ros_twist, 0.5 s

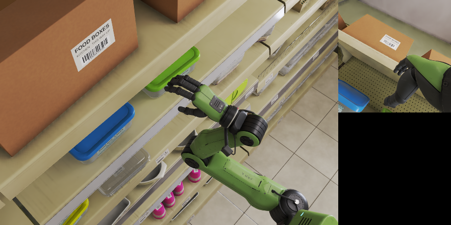R 454 -337 723, 83 -36 -43, 40 -17 90, 74, tips 15 2 124, 21 91 126, 4 91 125, -12 92 122. Camera 411 221 1579, 6 -51 -86, -99 -10 -1

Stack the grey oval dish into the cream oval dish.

twist: {linear: {x: 0.001, y: 0.000, z: -0.098}, angular: {x: 0.00, y: 0.00, z: 0.00}}
gripper: {position: 0.074}
thumb: {thumb_x: 0.000, thumb_y: 0.000, thumb_z: 0.000}
index: {index_x: 0.000, index_y: 0.000, index_z: 0.000}
middle: {middle_x: 0.000, middle_y: 0.000, middle_z: 0.000}
ring: {ring_x: 0.000, ring_y: 0.000, ring_z: 0.000}
